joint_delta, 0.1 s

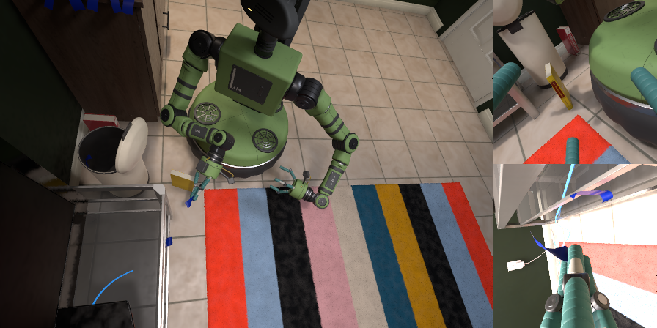R joints 41 9 -59 113 -15 -97 109, 553 -9 418, 88 -5 -47, -39 -62 -68, 3. L joints -10 61 -16 83 -34 91 -114, 295 261 310, -9 -99 -7, -100 8 5, 102. Torso joints 163. Camera 785 84 1318, -44 3 -90, -36 91 21

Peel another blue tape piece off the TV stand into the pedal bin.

R503498503503503495497497 L495506505509505496503500
